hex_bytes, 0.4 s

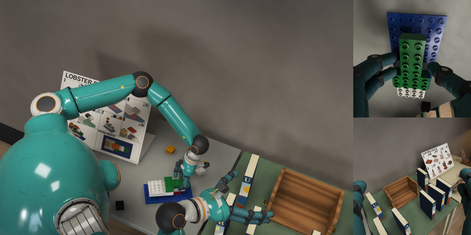R 239 902 691, 86 21 47, 47 4 -88, 126, tips 0 -75 146, 12 74 147, -12 74 147. L 91 1366 1102, -24 97 6, 12 9 -99, 43, tips 0 30 145, 12 -30 147, -12 -30 146. Base. Camera 1439, 4 68 73, 100 -6 0

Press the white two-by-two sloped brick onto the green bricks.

8008008008008008000008008008008008008008008008007EB79A67777CAA75A595C8008157F78007F28008007F2800800800800
